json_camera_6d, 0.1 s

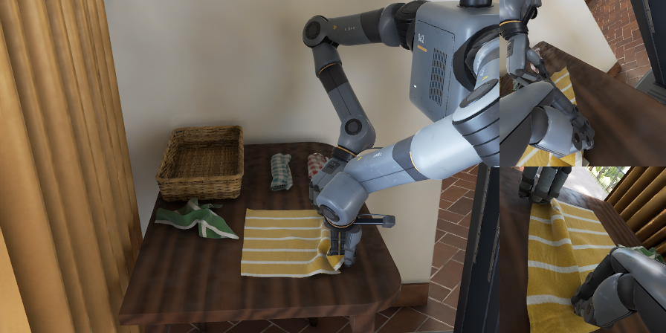R 203 119 1291, 3 92 40, -81 25 -52, 0, tips 15 42 122, 24 48 124, 6 49 124, -13 48 121. L 214 197 1087, 4 92 40, -22 39 -89, 0, tips 16 -41 124, 24 -49 124, 6 -53 126, -13 -48 121. Base. Camera 648, -4 -92 -40
{"right": {"position": [0.203, 0.119, 1.291], "rotation": [0.579, 0.306, -0.755, -0.815, 0.252, -0.523], "gripper": 0.000, "thumb": [0.015, 0.042, 0.122], "index": [0.024, 0.048, 0.124], "middle": [0.006, 0.049, 0.124], "ring": [-0.013, 0.048, 0.121]}, "left": {"position": [0.214, 0.197, 1.087], "rotation": [0.976, 0.047, -0.215, -0.216, 0.395, -0.893], "gripper": 0.000, "thumb": [0.016, -0.041, 0.124], "index": [0.024, -0.049, 0.124], "middle": [0.006, -0.053, 0.126], "ring": [-0.013, -0.048, 0.121]}, "base": [0.000, 0.000, 0.000]}

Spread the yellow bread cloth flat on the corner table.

{"right": {"position": [0.202, 0.118, 1.297], "rotation": [0.586, 0.304, -0.751, -0.810, 0.255, -0.529], "gripper": 0.000, "thumb": [0.019, 0.058, 0.115], "index": [0.023, 0.036, 0.119], "middle": [0.006, 0.044, 0.121], "ring": [-0.013, 0.048, 0.121]}, "left": {"position": [0.212, 0.196, 1.091], "rotation": [0.973, 0.058, -0.221, -0.226, 0.393, -0.891], "gripper": 0.000, "thumb": [0.020, -0.064, 0.115], "index": [0.023, -0.037, 0.119], "middle": [0.006, -0.044, 0.121], "ring": [-0.012, -0.048, 0.121]}, "base": [0.000, 0.000, 0.000]}
